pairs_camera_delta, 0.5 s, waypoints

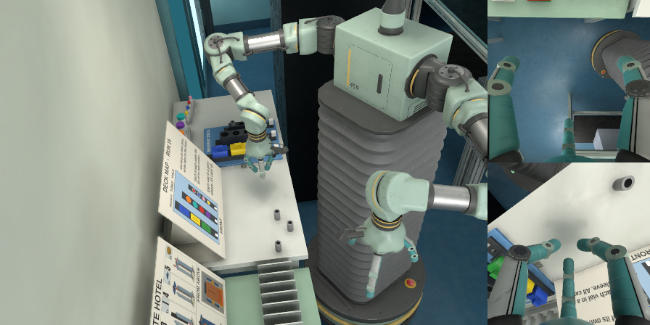R 62 27 1481, 12 73 67, -81 46 -36, 29, tips 0 -22 147, 20 11 146, -20 11 147. L 309 229 987, 11 73 67, -57 -51 64, 142, tips 0 82 147, 71 -41 147, -71 -41 147. Base. Camera 1136, -11 -73 -67

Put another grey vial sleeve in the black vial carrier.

R: position x=+41 y=+98 z=-70 rotation rx=-0.2 ry=+0.4 rz=+0.5 grip=+1 thumb thumb_x=+0 thumb_y=+1 thumb_z=+0 index index_x=+0 index_y=+0 index_z=+0 middle middle_x=+0 middle_y=+0 middle_z=+0 | L: position x=+0 y=+0 z=+0 rotation rx=+0.0 ry=+0.0 rz=+0.0 | base forward=+0 left=+0 turn_left=+0.0
